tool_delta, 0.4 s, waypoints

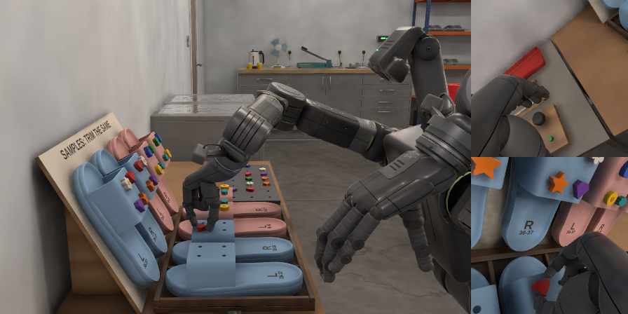R -68 346 864, 0 100 0, -76 0 65, 15, tips 15 26 124, 15 68 126, 7 44 72, -10 39 64, -22 40 57. L 162 247 492, 0 100 0, 100 0 2, 96, tips 15 12 123, 21 -106 124, 4 -106 125, -13 -107 122, -28 -104 102. Base. Camera 432, 0 24 97, 100 0 0

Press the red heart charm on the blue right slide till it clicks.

R500499491500500500499t500501500i500499500m500500501r500500501l500500501 L500500500500500500500 B501500500
